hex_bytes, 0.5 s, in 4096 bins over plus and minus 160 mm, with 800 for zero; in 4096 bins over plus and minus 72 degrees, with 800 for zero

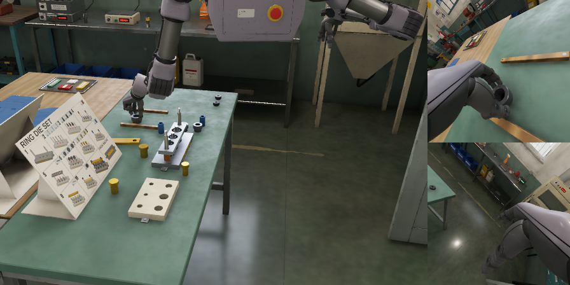R 506 492 1837, 0 100 0, -10 0 100, 96, tips 15 -12 123, 26 105 124, 5 106 125, -16 106 122, -40 102 103. L -346 835 1766, 0 100 0, 58 0 -81, 50, tips 15 -14 124, 23 -79 125, 5 -79 125, -11 -40 66, -27 -37 60. Base. Camera 869, 1 48 88, 100 -2 0

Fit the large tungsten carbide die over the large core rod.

8008008008008008000008008008008008008008008008008008008008008008007F97FB7A9800800800B7281A67A7997EC8CB7DA8008C37CD8007FD7C47FF7FF7D3800800800
